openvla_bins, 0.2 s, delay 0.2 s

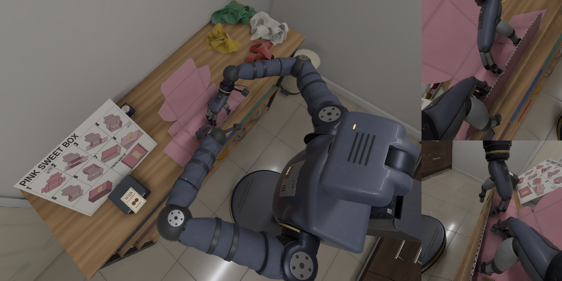R 52 -112 966, 17 49 85, -76 62 -21, 77, tips 15 1 125, 21 93 125, 4 93 126, -13 93 121, -28 94 107. L -3 1 918, 5 50 86, 44 77 -47, 42, tips 15 -19 124, 21 -75 125, 4 -76 125, -12 -76 121, -27 -78 109. Base. Camera 1749, -4 -36 -93

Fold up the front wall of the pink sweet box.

132 132 127 128 129 130 204 128 128 128 128 128 128 128 128 128 128 128 128 128 128 128 131 131 127 128 129 130 110 128 128 128 128 128 128 128 128 128 128 128 128 128 128 128 128 128 128
